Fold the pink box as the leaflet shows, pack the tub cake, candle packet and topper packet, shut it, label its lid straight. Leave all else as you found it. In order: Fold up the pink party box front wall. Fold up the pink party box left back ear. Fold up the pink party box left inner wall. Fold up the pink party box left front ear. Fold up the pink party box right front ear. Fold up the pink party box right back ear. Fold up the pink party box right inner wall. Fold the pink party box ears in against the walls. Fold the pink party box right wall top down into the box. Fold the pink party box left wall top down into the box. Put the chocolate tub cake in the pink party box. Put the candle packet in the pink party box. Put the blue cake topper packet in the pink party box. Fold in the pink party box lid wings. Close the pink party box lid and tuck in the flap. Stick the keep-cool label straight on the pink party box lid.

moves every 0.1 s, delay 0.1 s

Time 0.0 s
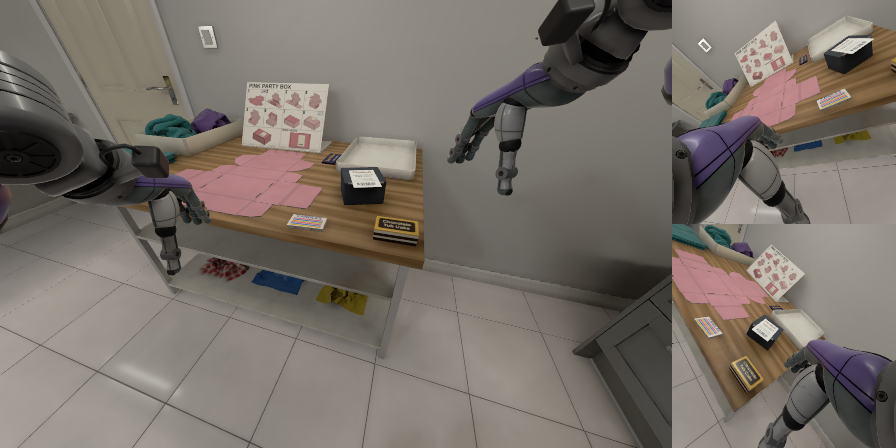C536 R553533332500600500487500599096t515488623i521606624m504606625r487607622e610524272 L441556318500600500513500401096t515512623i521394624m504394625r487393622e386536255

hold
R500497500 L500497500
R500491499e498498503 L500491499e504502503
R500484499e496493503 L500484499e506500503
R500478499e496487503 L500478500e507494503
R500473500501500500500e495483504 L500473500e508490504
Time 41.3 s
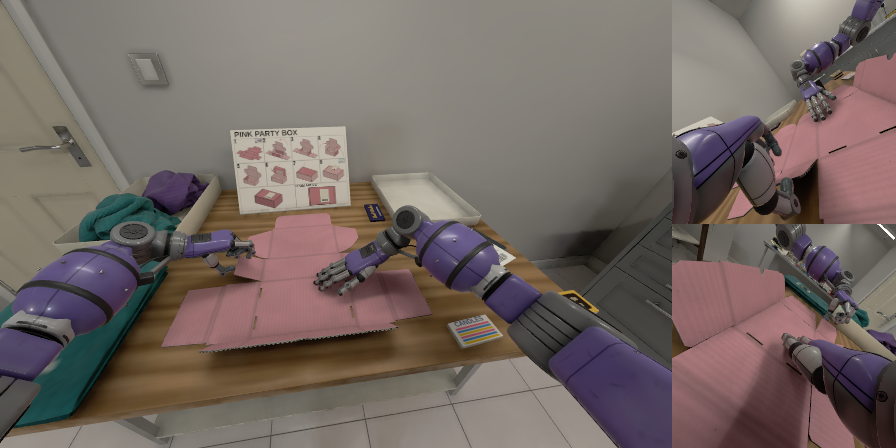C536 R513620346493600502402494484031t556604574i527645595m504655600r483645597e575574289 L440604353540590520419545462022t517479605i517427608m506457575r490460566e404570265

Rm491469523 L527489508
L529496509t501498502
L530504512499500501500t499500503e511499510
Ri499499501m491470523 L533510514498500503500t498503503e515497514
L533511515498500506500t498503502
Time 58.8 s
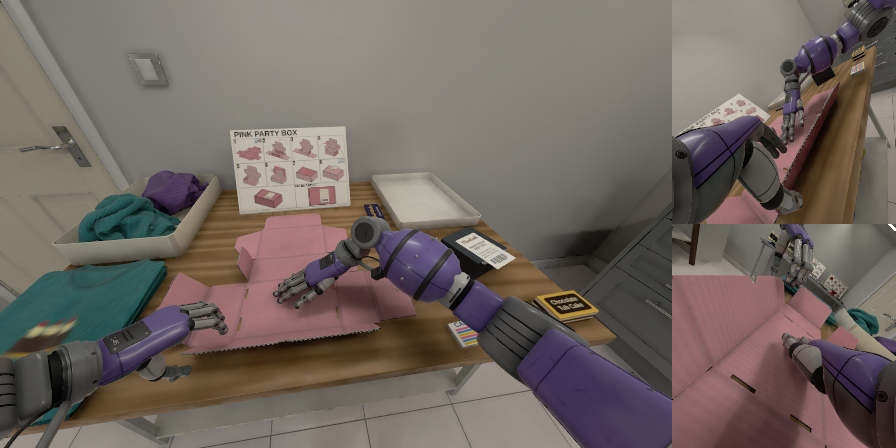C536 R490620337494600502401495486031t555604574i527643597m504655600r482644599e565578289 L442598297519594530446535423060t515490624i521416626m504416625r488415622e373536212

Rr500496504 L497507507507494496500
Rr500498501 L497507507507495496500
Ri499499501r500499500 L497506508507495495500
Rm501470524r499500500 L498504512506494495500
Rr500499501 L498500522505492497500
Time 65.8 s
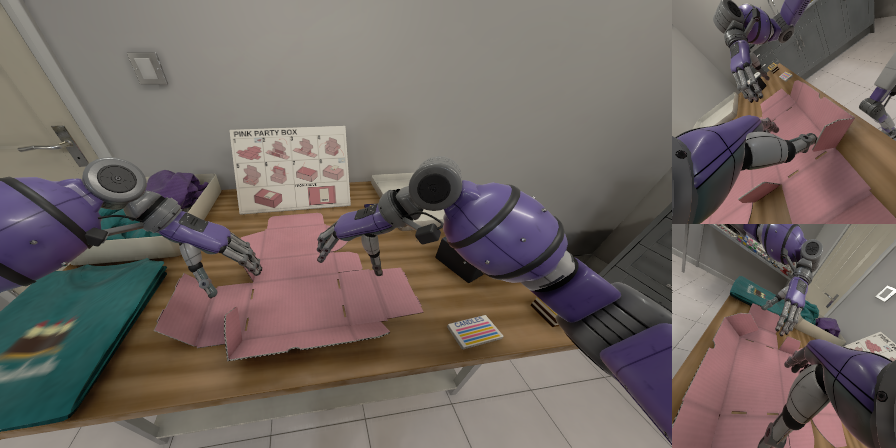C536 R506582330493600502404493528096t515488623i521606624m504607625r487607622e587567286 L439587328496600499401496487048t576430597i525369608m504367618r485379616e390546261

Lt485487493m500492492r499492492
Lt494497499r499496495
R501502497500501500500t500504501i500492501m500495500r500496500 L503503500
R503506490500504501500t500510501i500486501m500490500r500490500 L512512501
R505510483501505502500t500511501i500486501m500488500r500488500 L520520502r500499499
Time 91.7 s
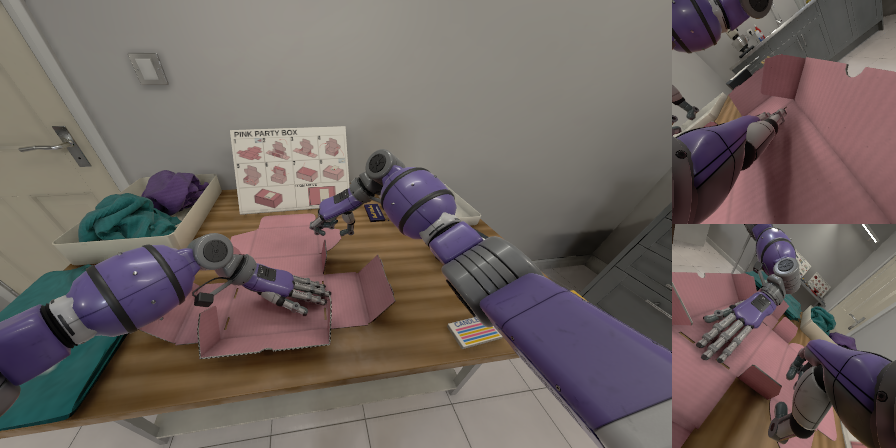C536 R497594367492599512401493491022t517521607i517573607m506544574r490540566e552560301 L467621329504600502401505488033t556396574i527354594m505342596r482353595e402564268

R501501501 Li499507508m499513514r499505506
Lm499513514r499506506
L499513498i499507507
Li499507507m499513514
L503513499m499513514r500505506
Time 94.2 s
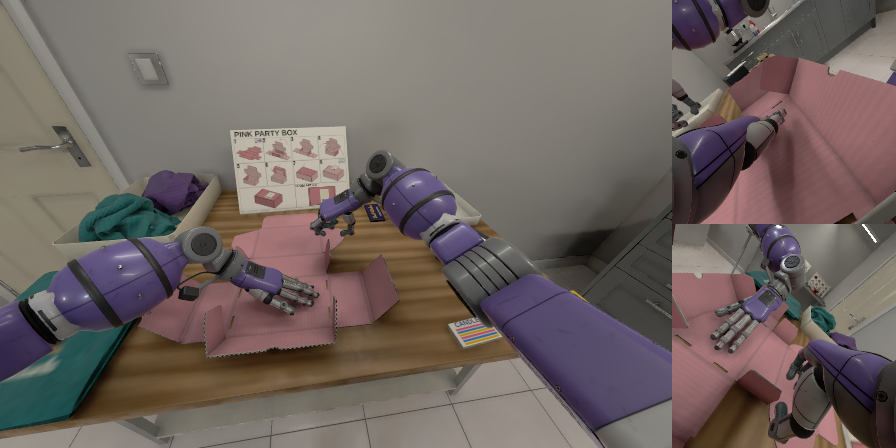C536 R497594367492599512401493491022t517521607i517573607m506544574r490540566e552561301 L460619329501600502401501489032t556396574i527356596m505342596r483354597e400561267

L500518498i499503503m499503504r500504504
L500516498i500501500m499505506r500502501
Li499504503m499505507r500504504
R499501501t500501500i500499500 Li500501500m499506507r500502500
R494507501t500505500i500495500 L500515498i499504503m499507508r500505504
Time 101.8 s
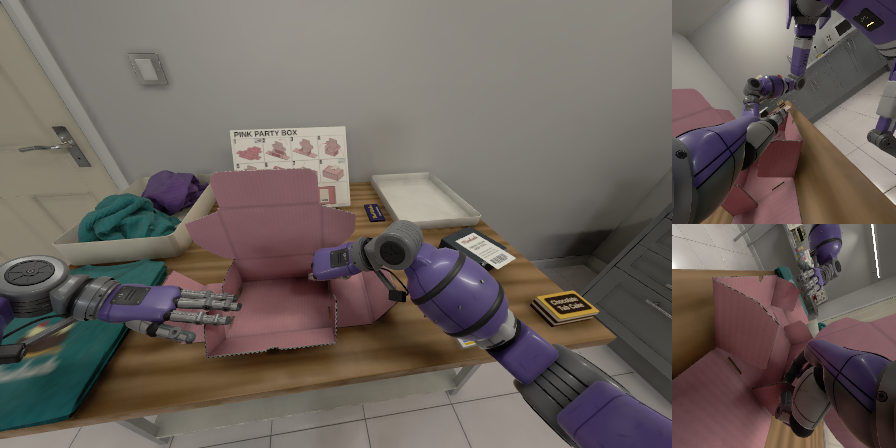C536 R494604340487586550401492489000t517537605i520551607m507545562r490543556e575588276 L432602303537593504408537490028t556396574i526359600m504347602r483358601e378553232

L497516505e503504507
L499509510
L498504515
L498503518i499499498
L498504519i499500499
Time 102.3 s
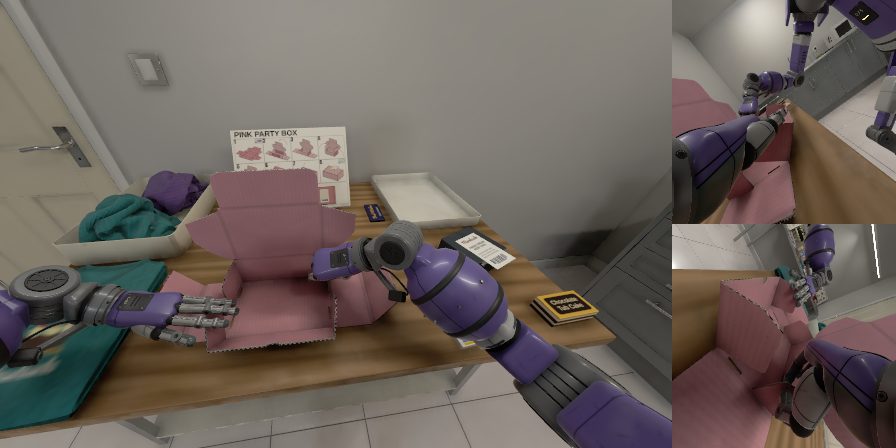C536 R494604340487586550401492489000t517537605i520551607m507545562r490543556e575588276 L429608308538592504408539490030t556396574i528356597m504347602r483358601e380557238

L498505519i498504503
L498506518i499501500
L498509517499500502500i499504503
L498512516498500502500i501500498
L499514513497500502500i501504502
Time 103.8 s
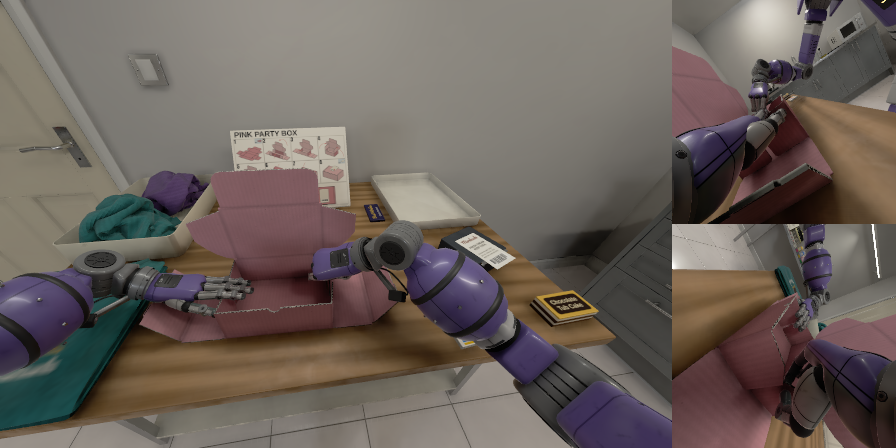C536 R494604340487586550401492489000t517537605i520551607m507545562r490543556e575588276 L430615322540591501409540490033t556396574i528351588m504347602r486353594e390564253

Rt502505498i501494496 Li499510513r493504503
Rt500499500i500501500 L499510501i499507510r493504503
L499511501t498499500i499510512r495504503
Rt500498500i500502500 Li499510513r497502502
Rt500497500i500503500 Lt499499500i498511513
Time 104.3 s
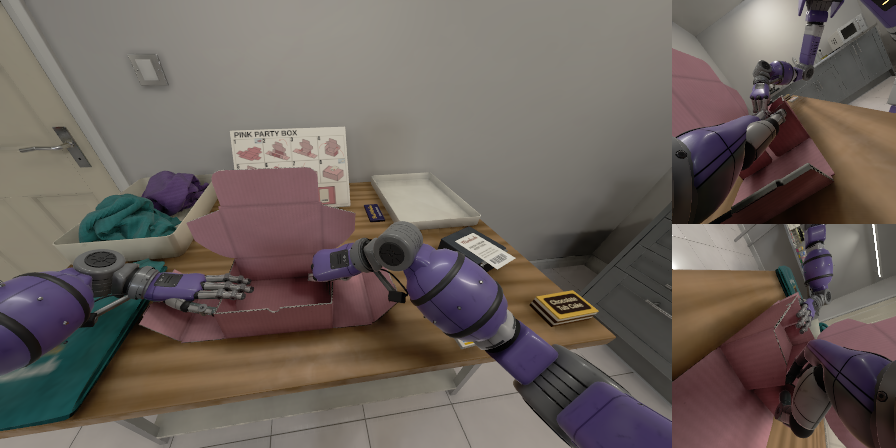C536 R494605340487586549401492489000t517536606i519552607m507545562r490543556e575588276 L430614323541591501409541490032t555396574i528353591m504347602r480357598e390564253

Rt500495500i499505500m500500501 Li498511513r499500501
Rt500490501i498512500m500498505r500498505
Rt500486501i498516501m500498510r500497506 Lt500500501i498511514r500501502
Ri499513501m500499509r500498506 Lt501500500i497512514r500502503
Rt500496500i499507500m499500508r500500505 Li497512514r501502503
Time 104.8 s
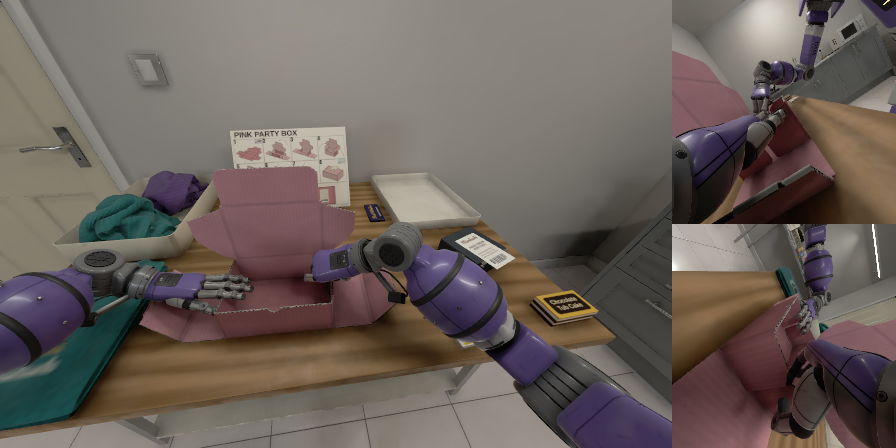C536 R493604340487586549401492488014t516525606i518565607m507543565r490540560e575588276 L430614323541591501409541489032t555396575i528353591m504347602r480356597e390564254

Rm499501512 Li497513515r501501501
Rt500501500m499501512r500500502 Li497512513r501500501
Rr500500501 Lt499499500i497513514r501500500
Rm500502508 L499515501i497514515
L499516500t500500499
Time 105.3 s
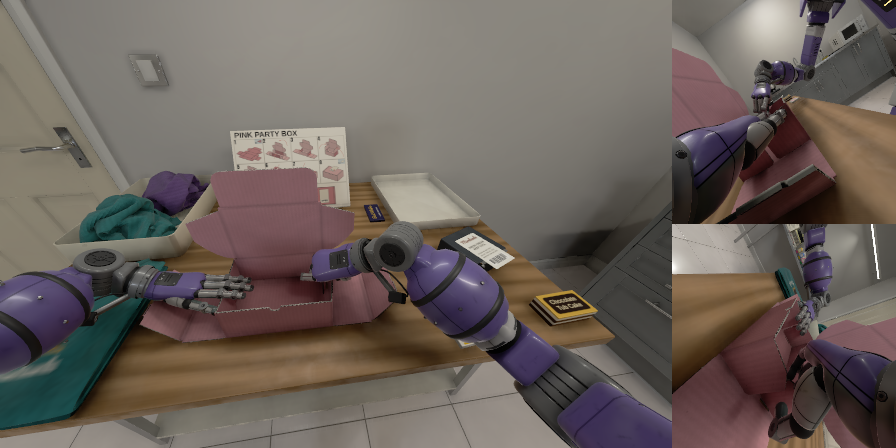C536 R493604339487586550401491488022t517521606i517572608m506543576r490540565e575588277 L430614323542591501410541489031t556396575i527355594m504347602r482354596e390564254

R501506505m500501505 Lt499499499i498513513r499505505
R501496505 Li498513513r498501501
R501482505m500501504 Lr498501500
R499471504m500499501 L498517500i499513513r498500499
R499468502m500498497 Lr498505504
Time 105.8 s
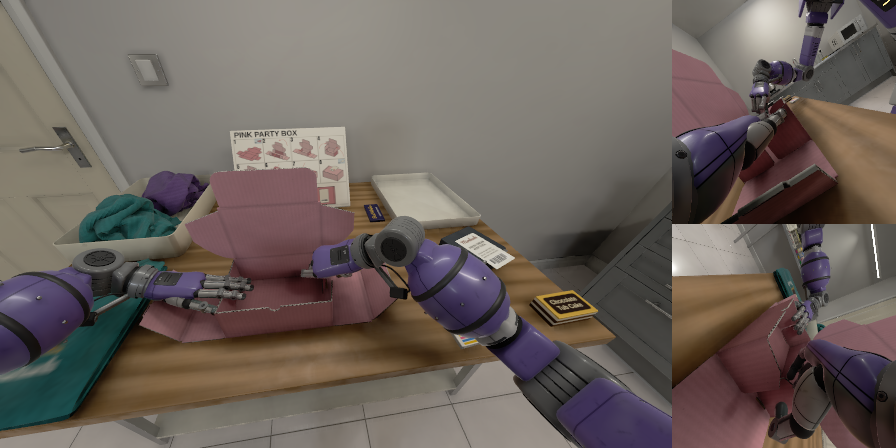C536 R494600340487586549401492489022t517521606i517572608m506545581r490540566e575586278 L431613323542591502410542490030t556396574i526357597m504347602r484355598e390564253

R505474500495500501500m500498496 Lr497501499
R513482499488500503500m500499498 Li498512513r497501498
R519488498484500503500m500501496 Lr496500497
R521490498482500504500m500501497 Lr498503500
R521491498482500504500 L499517499i497517517r499501499
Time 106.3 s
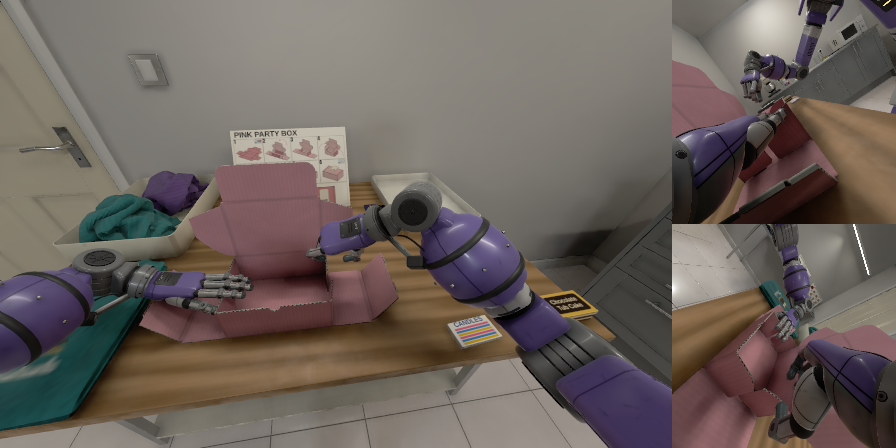C536 R500587338484593534401486490022t517521606i517572608m506544576r490540566e578579283 L430613323542591501410542490031t556396574i528353592m504347602r480356596e390564254

R522490498482500504500 Li497517518r500500499
R521491498482500504500 Li497517517r501500500
R521492498482500504500 Lr502499501
R524493505487504507500
R526496515495508511500 Li496516516r501501503
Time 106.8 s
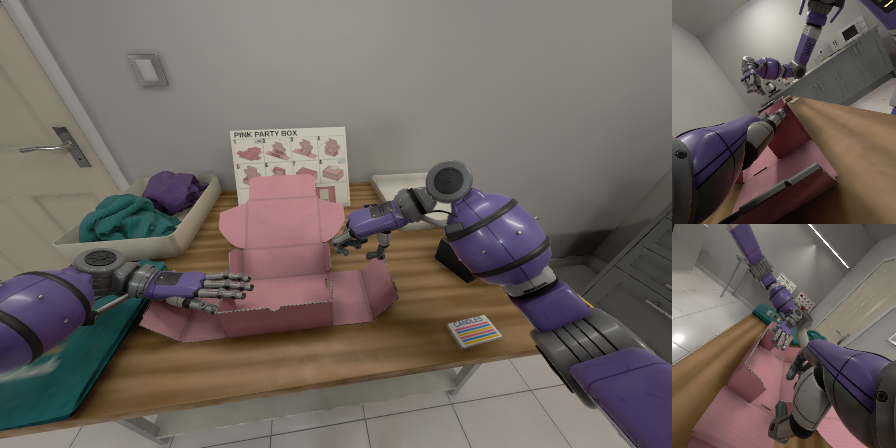C536 R511582335476597504403476496022t517521606i517572608m506544575r490540566e581576284 L431613323542591500410542489030t556396574i528355595m504347602r481356596e390564254

R528499521499511513500 Lt498500501i496517516r501501502
R527500522500511513500 Lr501500500
R518500515501507509500 Lr500498499
R507501507 Li497516515
R500502502500501500500 Li497515514
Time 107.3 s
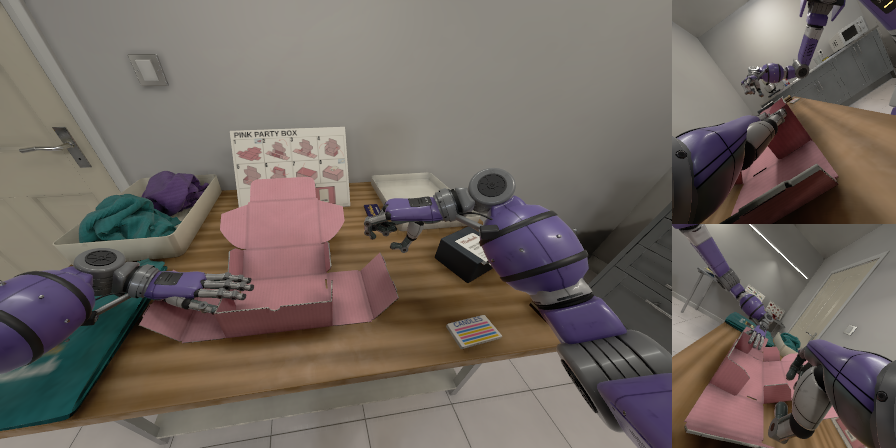C536 R524580343457590506411456513022t517521606i517572608m506544575r490540566e587579278 L431613323542591500410542489029t556396574i527358598m504347602r483355598e390564254

Lt497499500r500500499
R499501502 Li497516515r500499498
Rt500499503i500503504m500500502r500500501 Lr500501500
Rt501492511i500511513m499502517r500498510 Lr500501501
Rt501480517i501524517m498522540r499505533 Li496515515
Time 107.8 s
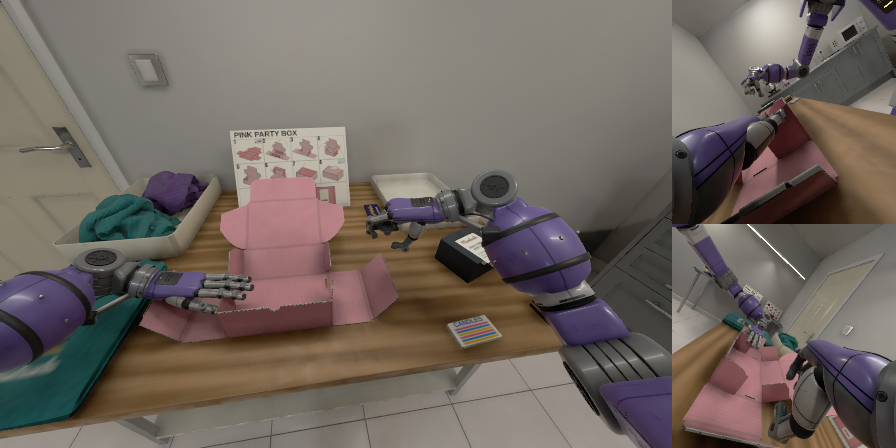C536 R524580343456590507411456513023t517521607i516573609m506544575r490540566e587579278 L431613323542591500410542490029t556396574i527357597m504347602r482355596e390564254

Rt501472513i503524511m498544544r497537552
Rt498476504i505518502m499553530r499563542
Ri504509499m500540510r500551520 Li497516516
Rt498495499i502504499m500522501r498531501
Rr499513498
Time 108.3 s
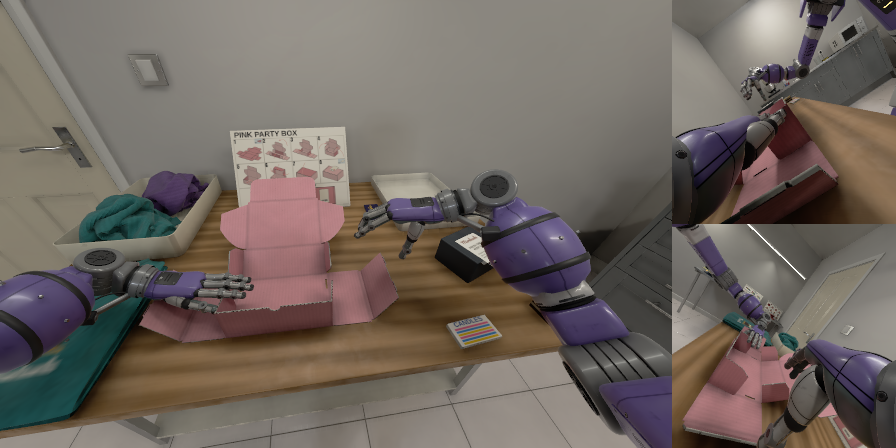C536 R524580343456590507411456513096t516490623i521605624m504598626r489594624e587579278 L431613323542591500410542490031t556396574i527355595m504347602r482356598e390564254

Li497517517
hold
Rm500499500 Li497519518
Ri498500500m500486500r500494501
Ri496500500m500459489r500467498
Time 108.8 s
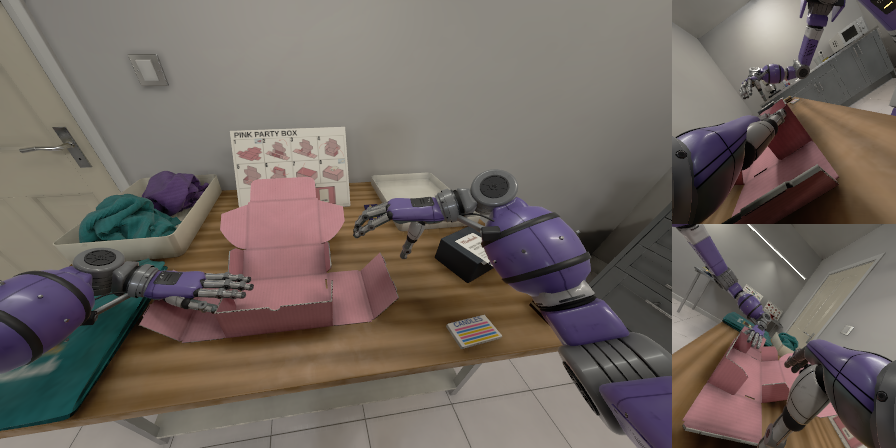C536 R524580343456590507411456513096t515488623i521606624m504605626r488606622e587579278 L431613323542591500410542490030t555396574i527356596m504347602r482356598e390564254

Ri495500500m501445466r501439474
Ri496500500m502457453r502447453
Rm502481464r500473452
Rm501495483r501494475
Rm500499494
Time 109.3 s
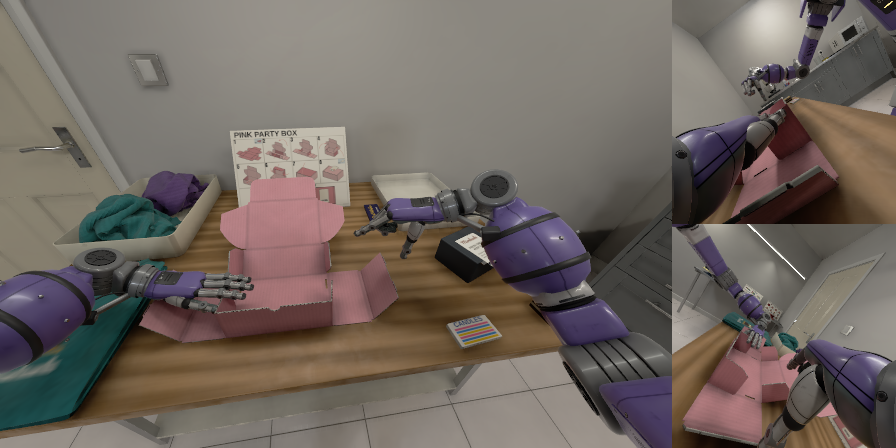C536 R524580343456590507411456513071t515488623i515605624m506544578r489541573e587579278 L431613323542591500410542490029t555396574i527357598m504347602r482356598e390564254

Rm500500498r501500495 Li497516515
R494500501500498497500t500505501i500495501 L498517500500499506500
R484497500499494492500t500510501i500490501 L498516502504499506500
R476495500499491488500t500512501i500488501 L497516504507499507500i497516514e495498494
R474495500499490486500t500511499i500492498 L497515505509499507500
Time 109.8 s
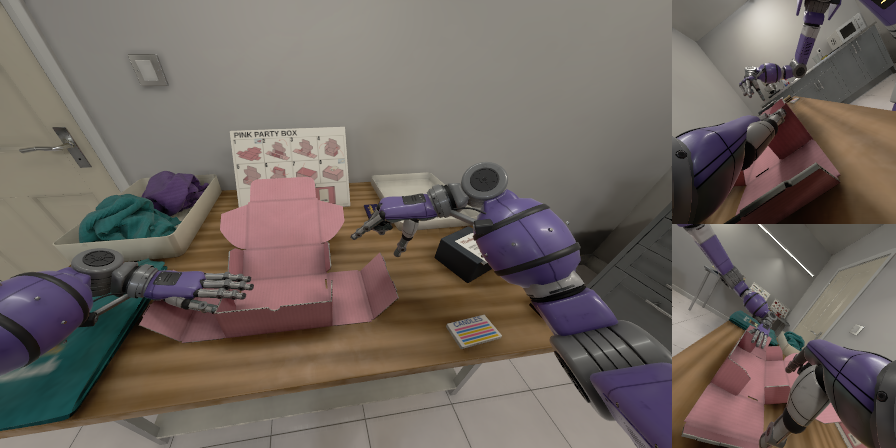C536 R519579342465594503406465506056t515498624i515593626m506544575r490540566e583575283 L431613324542591507410542492029t555396574i526358598m504347602r482356598e389563253

R474499503502492487500t500511494i500491490 L497515504508499507500i498515514
R474506510508495491500t500512486i500489483 L498515503505498506500t497500502
R473513516514497493500t501511484i501490485 L498515503504498506500i499513513
R474515518516499494500t500509489i501490492 L498515503504499506500t498500502i500514514
R474515519516499495500t501511495i501489498 L498515503504499506500t498500502i500514514
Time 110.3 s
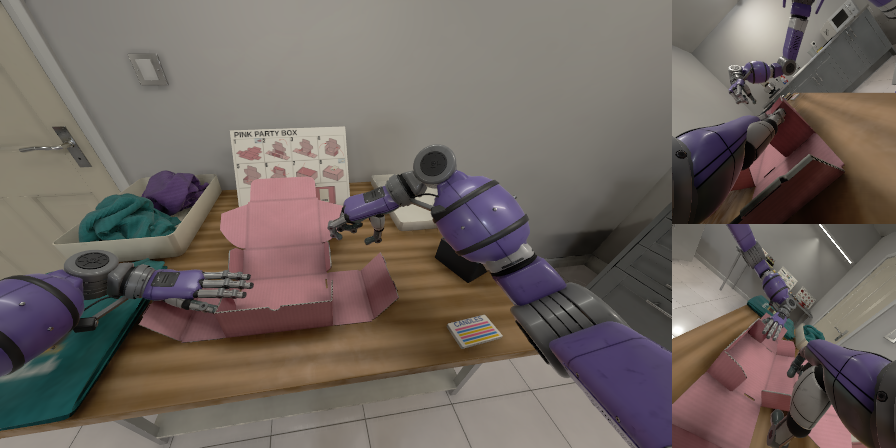C536 R507581347481597514402482494031t516515610i516578609m506544575r490540566e575571290 L430612326540590517409541497029t555396574i525357597m504347602r482356598e388563250

R474516519516499495500t501510498i501494499 L498516503504498506500i500515514
R475519517514499495500t501503499i501495500 L498516503503498506500t499501502i500514514
R479521514509499497500 L498516502502499506500t497500502i500515514
R485519511505500499500t500499500 L498516502t499501502
R492511506t500502500 Lt498500501i501515514
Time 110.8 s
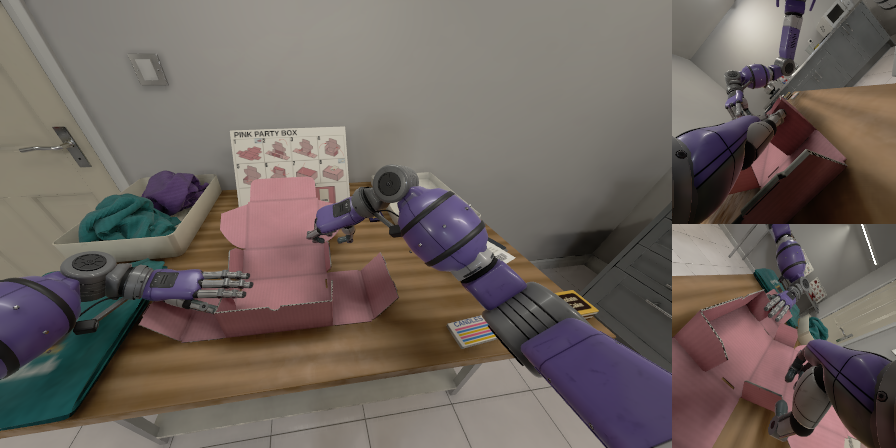C536 R495591356488593536401492489018t517523606i517568608m506544575r490540566e567574292 L430612327540589523409541499029t555396575i525357597m504347602r482356598e387563249

Lt499500501i501514513
Rt500501499i500497499m500500499
Rt500501500i499500500m500500499
Rt500501500i500501500m500499500 Lt500500501i501514513
Rm500500501
R499501502 Lt497499501i502513513
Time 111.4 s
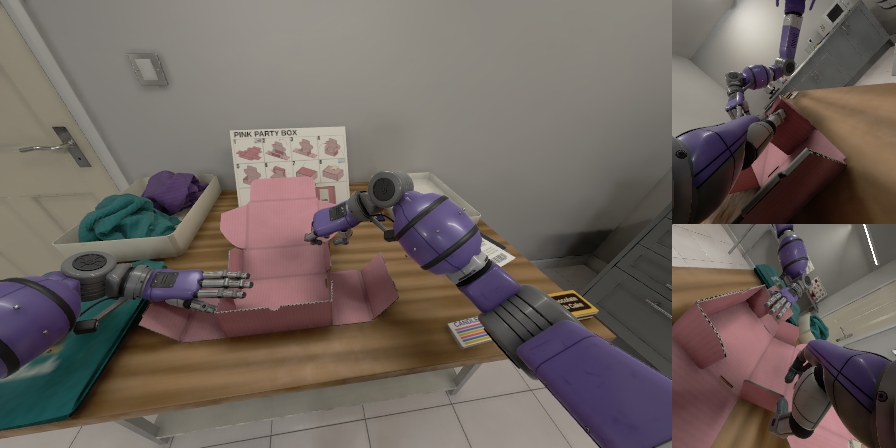C536 R494592357488592537401492490014t517526606i517567608m506543574r490540566e565575292 L430612327539589523409541499029t556396575i526358598m504347602r482356598e387563249

R498501502 Lt495499501
Lt497499501i501513513
Lt499500500i501514514
hold
R499502502t500501500i500499500 Lt501500500
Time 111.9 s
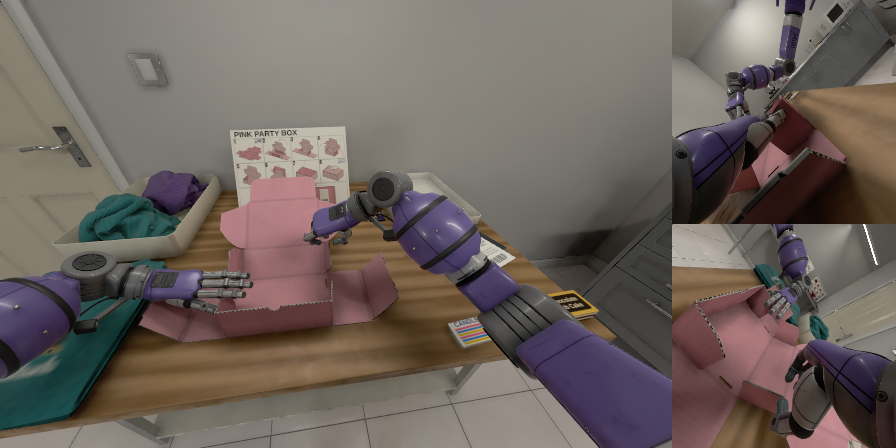C536 R493592357488592537401492490014t517526606i518568608m506544575r490540566e565574292 L430612327539589523409541499030t555396575i527356596m504347602r482356598e387563249

R499508505t500502500i500497499m500500499 Lt499500501
R499514507t500501500i500499500
R498517508 Lt499500500i500515515
R498516507
R498511505m500500501
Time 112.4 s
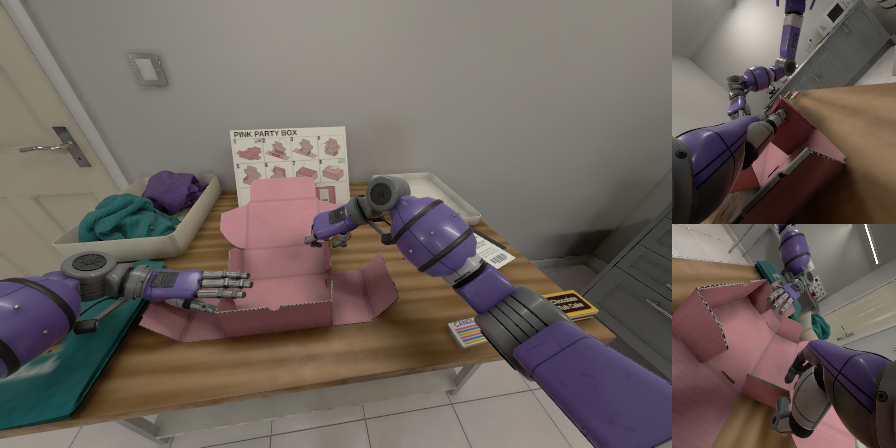C536 R493597359488592537401492490013t517527606i518566608m506544574r490540566e563576292 L430612327539589523409541499030t556396574i527356596m504347602r482356598e387563249

hold
Lt498499500i501516516
hold
Rt500502500i500498500
Rt500505500i500495500
hold
